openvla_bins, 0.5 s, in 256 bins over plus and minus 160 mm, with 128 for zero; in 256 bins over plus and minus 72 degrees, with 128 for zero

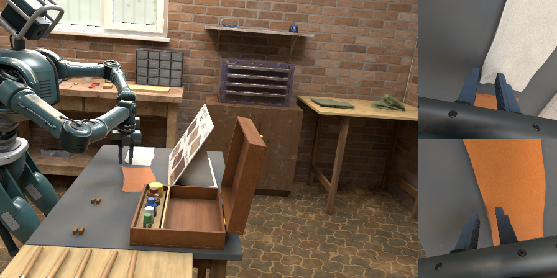R -325 86 1506, -8 96 28, 97 2 23, 26. L -363 25 1703, -7 96 28, 98 1 20, 26. Base. Camera 1404, 7 -96 -28

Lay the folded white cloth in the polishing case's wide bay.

111 99 210 128 131 128 61 119 99 212 128 133 129 61 128 128 128
